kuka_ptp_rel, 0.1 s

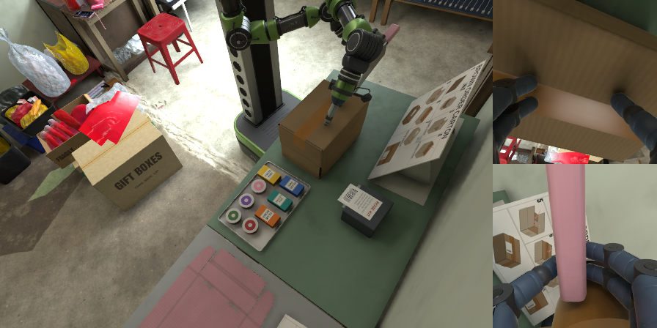R joints -49 -4 106 -31 -64 52, 533 71 243, 100 8 -3, 4 -11 99, 15, tips 0 -18 145, 12 15 146, -12 14 145. L joints -37 49 44 32 -68 145, 579 -245 212, -22 -4 -98, 33 -94 -3, 70, tips 0 44 145, 12 -44 146, -12 -43 147. Torso joints 684. Base. Camera 978 -821 1007, -49 26 -84, 66 73 -16

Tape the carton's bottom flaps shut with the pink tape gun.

R: PTP_REL {A1 -0.24, A2 0.18, A3 -0.25, A4 -0.57, A5 -0.69, A6 -0.19}
R: GRIP(0.1)
L: PTP_REL {A1 -0.01, A2 0.05, A3 -0.11, A4 0.00, A5 0.05, A6 -0.02}
L: GRIP(76.2)
